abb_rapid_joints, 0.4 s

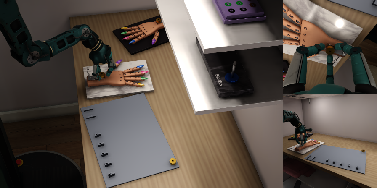R joints -37 3 82 -31 -59 -127, 401 178 65, 0 0 -100, -99 12 0, 33, tips 0 -25 152, 21 12 153, -22 13 152. Torso joints 836. Base. Camera 336 -1238 1389, 12 69 -72, 99 -16 0
MoveAbsJ [-36.6,3.3,82.3,-31.0,-58.5,-126.6], vmax, fine, tool0;
g_MoveTo 33.2;
Set_thumb [0.0,-24.9,152.3];
Set_index [21.3,12.3,152.8];
Set_middle [-21.8,12.6,152.0];
Set_torso [836.0];
Set_base [0.0,0.0,0.0];

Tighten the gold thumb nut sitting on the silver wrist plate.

MoveAbsJ [-32.5,0.8,85.2,-15.8,-48.5,-155.1], vmax, fine, tool0;
g_MoveTo 23.4;
Set_thumb [0.0,-19.9,152.3];
Set_index [16.3,9.3,151.8];
Set_middle [-18.8,10.6,152.0];
Set_base [0.2,0.0,0.0];
